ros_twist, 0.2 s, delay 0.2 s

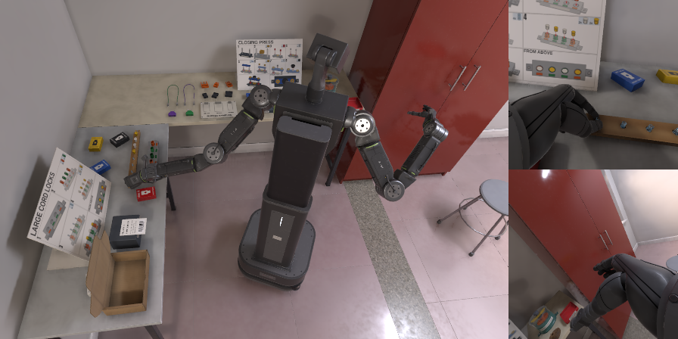R 345 -460 367, 66 68 -32, 72 -70 1, 81, tips 13 -10 103, 18 89 104, 3 90 105, -11 90 102, -24 88 86. L -245 747 22, 45 49 -74, 77 -63 5, 0, tips 13 -32 104, 13 -48 105, 6 -37 58, -8 -35 51, -18 -33 47. Base. Camera -1031 -50 1309, 63 15 -77, 30 -95 6

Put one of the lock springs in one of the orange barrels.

right_twist: {linear: {x: 0.000, y: 0.000, z: 0.000}, angular: {x: 0.00, y: 0.00, z: 0.00}}
right_gripper: {position: 0.081}
right_thumb: {thumb_x: 0.000, thumb_y: 0.000, thumb_z: 0.000}
right_index: {index_x: 0.000, index_y: 0.000, index_z: 0.000}
right_middle: {middle_x: 0.000, middle_y: 0.000, middle_z: 0.000}
right_ring: {ring_x: 0.000, ring_y: 0.000, ring_z: 0.000}
right_little: {little_x: 0.000, little_y: 0.000, little_z: 0.000}
left_twist: {linear: {x: 0.006, y: -0.001, z: 0.028}, angular: {x: 0.00, y: 0.00, z: 0.00}}
left_gripper: {position: 0.000}
left_thumb: {thumb_x: 0.000, thumb_y: 0.000, thumb_z: 0.000}
left_index: {index_x: 0.000, index_y: 0.000, index_z: 0.000}
left_middle: {middle_x: 0.000, middle_y: 0.000, middle_z: 0.000}
left_ring: {ring_x: 0.000, ring_y: 0.000, ring_z: 0.000}
left_little: {little_x: 0.000, little_y: 0.000, little_z: 0.000}
cmd_vel: {linear: {x: 0.000, y: 0.000}, angular: {z: 0.00}}
